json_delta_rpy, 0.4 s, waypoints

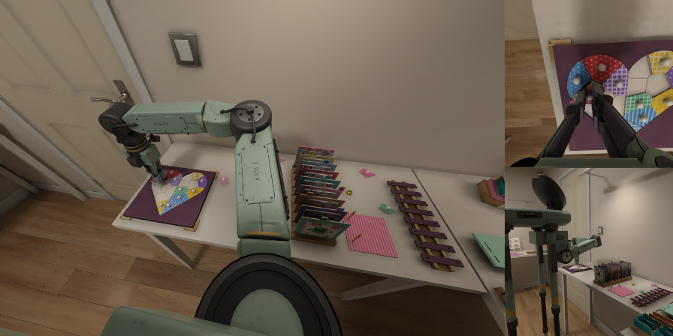R 569 436 43, 0 0 -100, -5 -100 0, 9. Base. Head 10 48. Camera 234 14 538, 66 12 -74, 17 -98 0

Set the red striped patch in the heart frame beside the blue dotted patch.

{"arm": {"position": {"x": 0.0, "y": 0.0, "z": -5.8}, "rotation": {"roll": 0.0, "pitch": 0.0, "yaw": 0.7}, "grip": 0.05}}
